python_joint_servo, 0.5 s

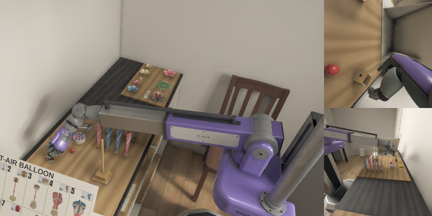R joints -4 79 261 46 -60 -143, 866 167 86, 69 12 -71, -35 92 -19, 31, tips 15 13 122, 15 82 123, 6 37 87, -9 31 78, -19 33 70. Torso joints 700. Base. Camera 257 783 1026, 17 -76 -63, -94 -32 13
arm.servo_j([-0.063, 1.383, 0.261, 0.808, -1.049, -2.503])
arm.gripper.move(0.031)
arm.move_thumb(0.015, 0.013, 0.122)
arm.move_index(0.015, 0.082, 0.123)
arm.move_middle(0.006, 0.037, 0.087)
arm.move_ring(-0.009, 0.031, 0.078)
arm.move_little(-0.019, 0.033, 0.070)
torso.move(0.700)
base.move(0.000, 0.000, 0.000)

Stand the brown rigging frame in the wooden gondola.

arm.servo_j([-0.013, 1.390, 0.305, 0.847, -1.312, -2.605])
arm.gripper.move(0.033)
arm.move_thumb(0.015, 0.012, 0.122)
arm.move_index(0.015, 0.083, 0.123)
arm.move_little(-0.018, 0.033, 0.071)
